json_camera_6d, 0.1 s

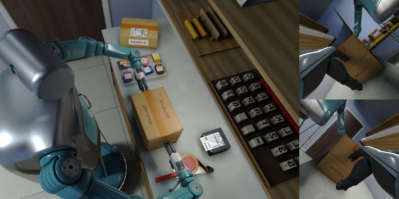R 97 273 1059, -26 -15 95, -24 -95 -22, 88, tips 15 -5 124, 21 99 126, 4 98 125. L -40 -54 1236, 20 90 38, -29 -32 90, 87, tips 15 5 125, 21 -94 127, 4 -99 126. Base. Camera 1161, 4 -49 -87
{"right": {"position": [0.097, 0.273, 1.059], "rotation": [-0.935, 0.288, -0.209, -0.243, -0.945, -0.217], "gripper": 0.088, "thumb": [0.015, -0.005, 0.124], "index": [0.021, 0.099, 0.126], "middle": [0.004, 0.098, 0.125]}, "left": {"position": [-0.040, -0.054, 1.236], "rotation": [-0.935, 0.291, -0.204, -0.295, -0.316, 0.902], "gripper": 0.087, "thumb": [0.015, 0.005, 0.125], "index": [0.021, -0.094, 0.127], "middle": [0.004, -0.099, 0.126]}, "base": [0.000, 0.000, 0.000]}

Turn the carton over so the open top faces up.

{"right": {"position": [0.094, 0.266, 1.063], "rotation": [-0.935, 0.288, -0.208, -0.243, -0.945, -0.217], "gripper": 0.088, "thumb": [0.015, -0.005, 0.124], "index": [0.021, 0.099, 0.126], "middle": [0.004, 0.099, 0.125]}, "left": {"position": [-0.037, -0.047, 1.232], "rotation": [-0.935, 0.290, -0.204, -0.295, -0.316, 0.902], "gripper": 0.087, "thumb": [0.016, 0.005, 0.124], "index": [0.021, -0.098, 0.125], "middle": [0.004, -0.099, 0.126]}, "base": [0.000, 0.000, 0.000]}
